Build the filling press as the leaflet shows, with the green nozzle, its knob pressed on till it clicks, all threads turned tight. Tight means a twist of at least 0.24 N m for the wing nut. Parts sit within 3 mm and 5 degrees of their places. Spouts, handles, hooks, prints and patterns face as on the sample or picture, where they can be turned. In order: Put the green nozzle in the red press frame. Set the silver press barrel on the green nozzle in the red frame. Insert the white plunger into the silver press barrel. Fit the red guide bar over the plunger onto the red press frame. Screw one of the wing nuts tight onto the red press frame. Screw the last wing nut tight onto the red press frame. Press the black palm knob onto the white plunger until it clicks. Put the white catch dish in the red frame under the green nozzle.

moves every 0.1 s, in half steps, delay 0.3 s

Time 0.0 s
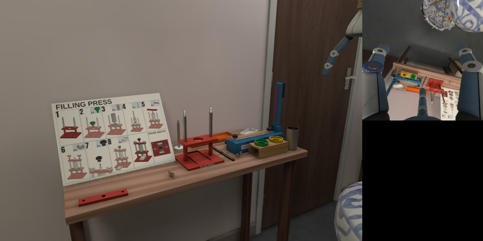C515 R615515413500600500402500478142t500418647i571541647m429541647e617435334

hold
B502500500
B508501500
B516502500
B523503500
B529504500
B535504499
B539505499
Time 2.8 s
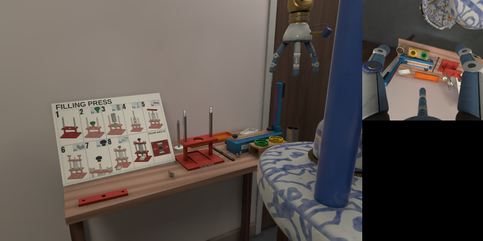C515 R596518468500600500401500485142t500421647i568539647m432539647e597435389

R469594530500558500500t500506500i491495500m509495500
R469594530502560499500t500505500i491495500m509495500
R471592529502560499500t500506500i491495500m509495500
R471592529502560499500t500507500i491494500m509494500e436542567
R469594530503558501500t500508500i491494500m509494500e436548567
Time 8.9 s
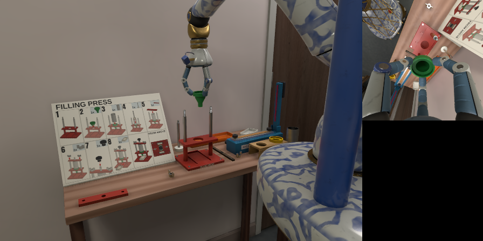C515 R515539476501600500454500589047t500469646i527516646m472516646e546453404

R500590500501502502500
R502568499
R503544501
R500520500
hold
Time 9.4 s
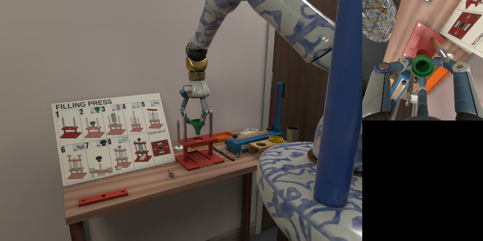C515 R514563476500600500456500590047t500469646i527516646m472516646e540460409

hold
hold
R500514500499500498500e489512500
R502526499497500499500e485518506
R500532500
R500532500
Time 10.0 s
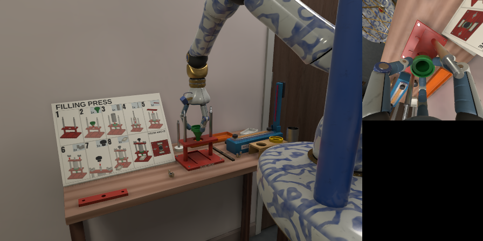C515 R514567476500600500456499590047t500469646i527516646m472516646e539462411

R500526500
R500516500
R502508499
hold
hold
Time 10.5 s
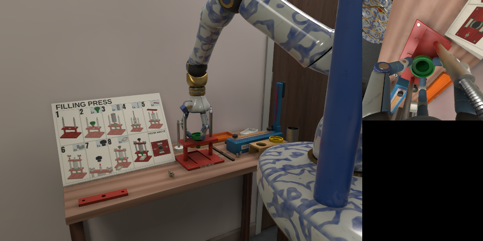C515 R514576476500600499456501590047t500469646i527516646m472516646e535466414

R500498500500498500500t500513495i486491494m515489494
Rt500504499i495497499m505496499
Rt500499500i501500500m499500500
R500496500500502500500t500499500i501501500m499501500
R500476500t500499500i502501500m499501500
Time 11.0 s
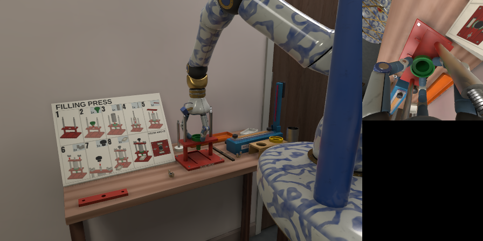C515 R515576476500600499455501589047t500469646i527516646m472516646e535466414

R499450498t500498500i502501500m499501500
R499422498t500494500i504503500m496502500
R500404500i504502500
R503396501i504502500
R503392501499502498500t500499500e527468476
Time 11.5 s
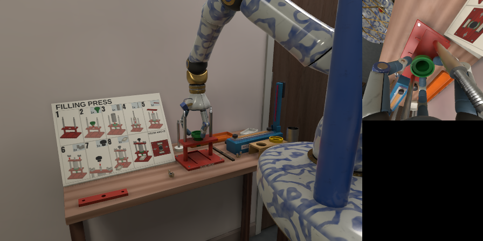C515 R514569476500600499456501590053t500465647i529517646m469518647e539461411

R508392499e528470478
R518396497499502498500e534470482
R539410499500504500500e539468484
R558430498498506501500
R576470495497508499500
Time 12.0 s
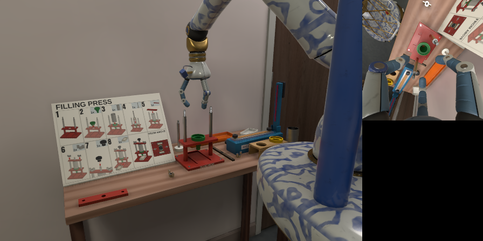C515 R515542476500600500457501590062t500460647i534520646m466519647e546453405

R591506495499510498500
R596528498500512500500
R601538500500512500500
R602542506501512497500e522492506
R601542509501512497500e513498512
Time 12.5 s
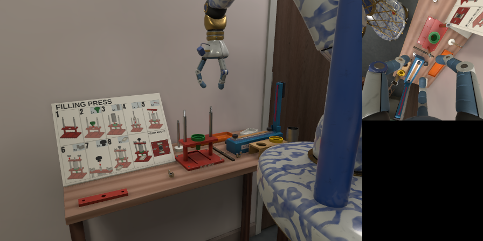C515 R536530475500600499464501593062t500461647i534520646m466519647e561443401

R598542512499512498500e511502521
R598542518500512500500e506506532
R597544525500512500500
R596544530502512499500
R594542535501512497500
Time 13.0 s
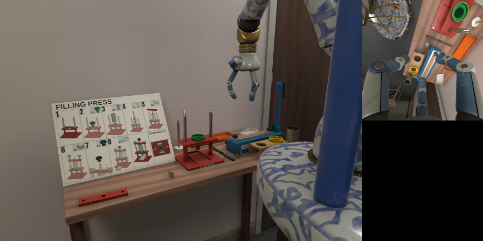C515 R564541477500600499475501597062t500461647i534520646m466519647e566443406

R593542538501512497500
R593542542502512499500
R591542543502510499500e515540574
R587542544502510499500e519544572
R583540546502512499500e527544571
